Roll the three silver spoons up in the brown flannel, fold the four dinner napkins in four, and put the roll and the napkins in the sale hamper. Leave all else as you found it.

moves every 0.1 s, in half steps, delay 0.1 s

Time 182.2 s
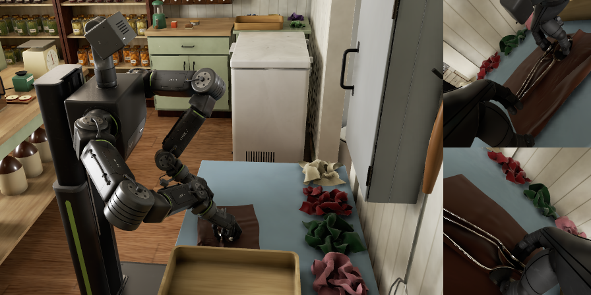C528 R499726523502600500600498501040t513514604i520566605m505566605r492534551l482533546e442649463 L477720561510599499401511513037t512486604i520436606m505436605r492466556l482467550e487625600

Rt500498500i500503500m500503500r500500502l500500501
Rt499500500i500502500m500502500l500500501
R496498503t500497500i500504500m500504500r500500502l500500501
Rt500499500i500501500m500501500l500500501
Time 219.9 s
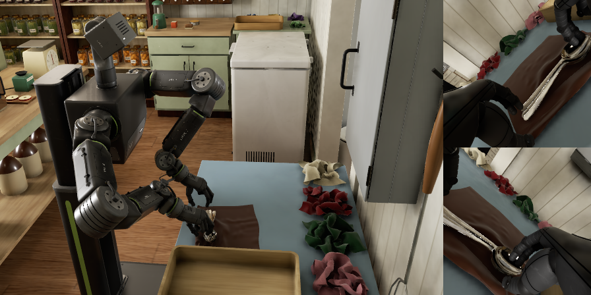C528 R479719521523597499597477500022t513522605i520556605m506556605r491534556l482533550e426649456 L477720561510599499401511513037t512486604i520436606m505436605r492466556l482467550e487625600

R478502499
hold
R494500501
hold
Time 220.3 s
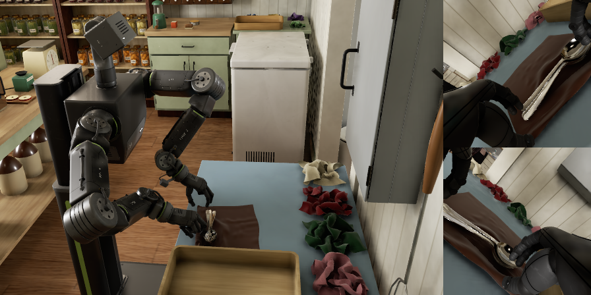C528 R475720521534594500594466501022t513522605i520556605m506556605r491534556l482533550e420652455 L477720561510599499401511513037t512486604i520436606m505436605r492466556l482467550e487625600

hold
hold
R502498498499500506500t500501500 L499498504500498498500t500499500i500501500m500501500e492494489
R503498494500500514500 L497500506499496496500t500497500i500503500m500503500e489488481
R507498489499500522500 L495500509499494496500t501494499i500504499e482486472
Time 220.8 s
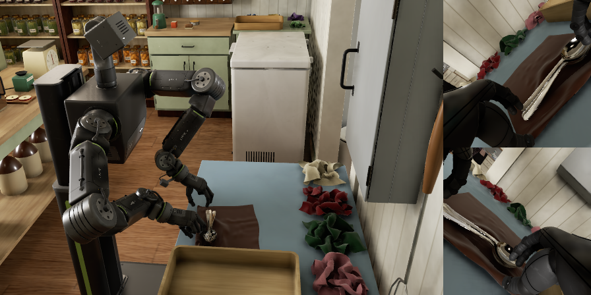C528 R475720521533594500594467501022t513522605i520556605m506556605r491534556l482533550e420652455 L477720561511599499401511513037t512486604i520436606m505436605r492466556l482467550e487625600

R508498487500500528500m500501500 L491502511499492494500t500498500i500503500e479484466
R510498485500500532500t500505499i499498500m500498500r500500499l501500499 L491502511499490494500t500497500i500503500m500502500e475484461
R512498482500500534500t500501500i500499500m500499500l501500500 L492502513499488492500t500492499i500505499m500505499r500500498l500500498e475486461
R512498482500500534500t500504499i500499500l501500500 L493502511t500500501i500501500m500501500r500501500l500500501e477490467
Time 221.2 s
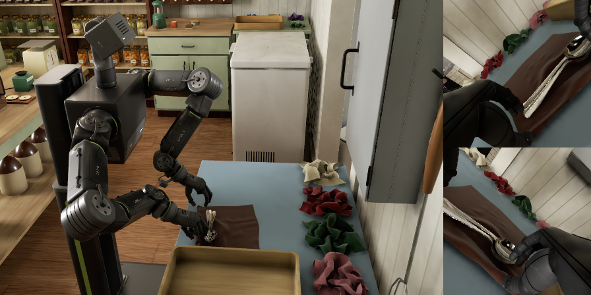C528 R476720519521598500598479501020t513523604i520556605m506556605r491534556l482533550e420649455 L476720563513599499401513509030t513482604i520440605m505439605r492466556l482467550e484622595

R512498482500500534500t500499500i500499500m500499500 L495502511499492496500t500495499i500504499m500503499r500500499l500500499e483492476
R510500485500500532500t500503500i500498500 L497500506t500501501i500500501m500501501r500500501l500500501
R508500487500500528500t500507498i499496499m500497499r500500498l500500498 L497500504500498498500t500495499i500502500m500503500
R505498491499500520500t500499500i500500501m500500501r500500501l500501500 Lt501488497i500505499m500506498r500500498l500499499
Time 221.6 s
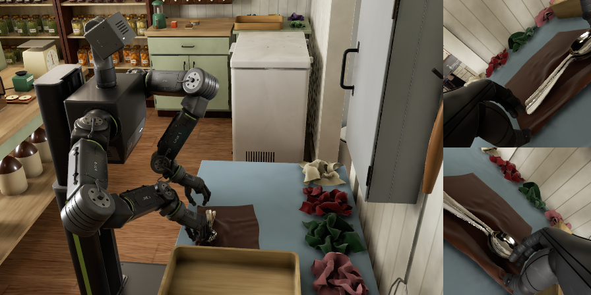C528 R477720516503600500600497501016t513525604i520554605m506555605r491534555l482533550e421645454 L476721564516599499401516505022t513477604i520444605m505442605r492466555l482467549e481621591

Ri500501501m500501501r500500501l500500501 Lt500501500i501500500m500501500r500500501l501500500
R500498500l500500501 Li500498500r500500501
Ri500501500 Li500497501
R500500502500500500500
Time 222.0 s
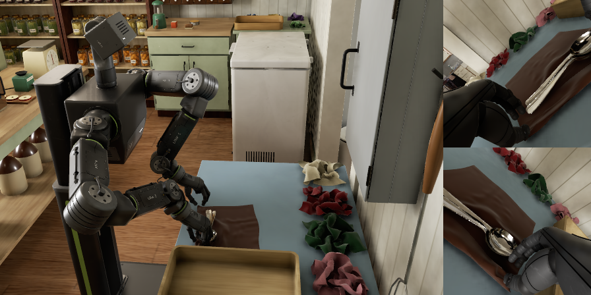C528 R478720514494600500600506501016t513525604i520554606m506555606r491534556l482533550e422644454 L476721564516599499401516504018t513475604i520445605m505445605r492466555l482467550e480621590

Lm500499500
hold
Ri500499500m500499500 Li500501500m500501500
R498500500 L498500502500502502500t500495499i500503499m500503499r500500499
R498502500500500502500 L499504504501504504500t500499500i500501500m500501500r500500499e512506515
R500504498 L497506506501506508500t500496499i500503499m500501499e517510524
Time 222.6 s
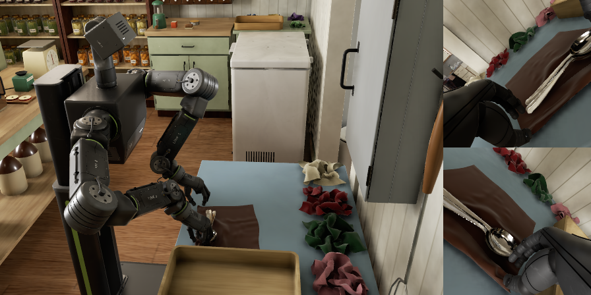C528 R478720514494600500600506501017t513524604i520554606m506554606r491534556l482533550e422644454 L475721564516599499401516505020t513477604i520444605m505444605r492466556l483467550e480621590

R500508498501500504500 L497510508501506508500t501492498i499504499m500503499r500500498l500500498
R500510498 L497510508499506508500t500501500i500499500m500500501r500500501l500500501e520516528
R500510498 L497510506501506506500t500503501i500498501m500499501r500500501l500500501e517520524
R498510500500500502500 L497512504e517524522
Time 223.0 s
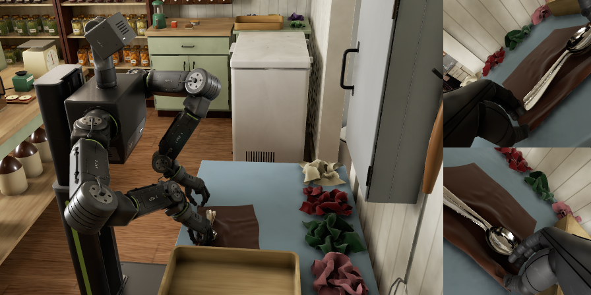C528 R478722514492600500600508501017t513524604i520554606m506554606r491534556l482533550e422644454 L475722565512599499401512508012t513471603i519448604m505447604r492466554l482467549e483622593

R498510500 L498514502500502502500e512526515
R498512502 L498514502
R498512502 L498514502
R498512502 L498512502
